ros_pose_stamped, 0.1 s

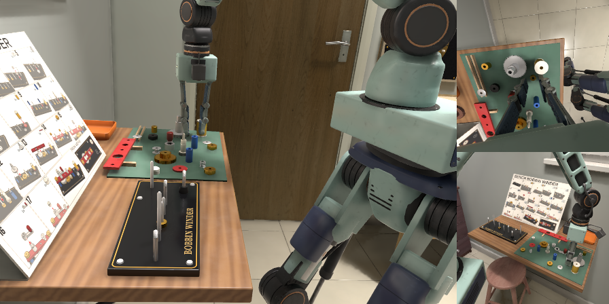R 300 -387 844, 0 0 -100, -97 26 0, 28. Base. Camera 689 492 1137, -46 -81 -35, -88 47 7
pose: {position: {x: 0.2999, y: -0.3867, z: 0.8440}, orientation: {x: 0.609, y: -0.793, z: -0.002, w: 0.001}}
gripper: {position: 0.0285}
base: {forward: 0.0000, left: 0.0000, turn_left: 0.000}

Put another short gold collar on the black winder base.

pose: {position: {x: 0.2991, y: -0.3860, z: 0.8380}, orientation: {x: 0.608, y: -0.794, z: -0.002, w: 0.001}}
base: {forward: 0.0000, left: 0.0002, turn_left: 0.000}
